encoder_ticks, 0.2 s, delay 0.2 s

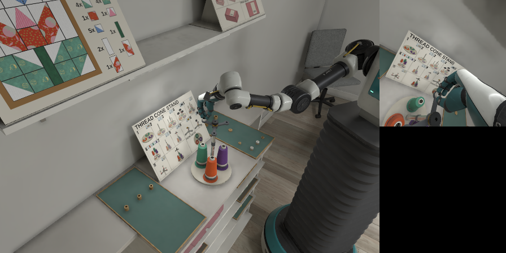R joints 59 -3 50 -37 -94 63, 651 -294 314, 0 -1 -100, 37 -93 0, 7, tips 15 35 124, 24 57 126, 6 57 126, -9 40 66, -21 39 59. Torso joints 458. Base. Camera 1026 529 941, -28 -75 -61, -94 34 1
2721,2009,2615,1628,979,2766,7,15,35,124,24,57,126,6,57,126,-9,40,66,-21,39,59,458,0,0,2048

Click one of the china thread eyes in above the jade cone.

2718,2009,2612,1628,984,2769,0,16,48,120,22,51,123,6,51,122,-10,41,63,-21,39,58,458,0,0,2048
